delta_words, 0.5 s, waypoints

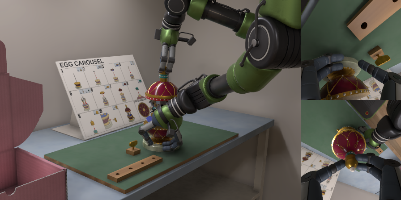R 45 166 1126, -13 99 -9, 9 -8 -99, 20, tips 0 -19 130, 12 18 131, -12 18 131. L 31 390 1058, -25 92 31, -97 -23 -8, 30, tips 0 24 130, 12 -23 130, -12 -23 131. Base. Camera 422, 1 22 98, 100 -3 0

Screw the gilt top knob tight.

R down 2 cw 17 close 18t500514491i500489494m500490495 L down 7 near 3 tipnear 1 open 9t500500500i500500499m500485507 B501500500
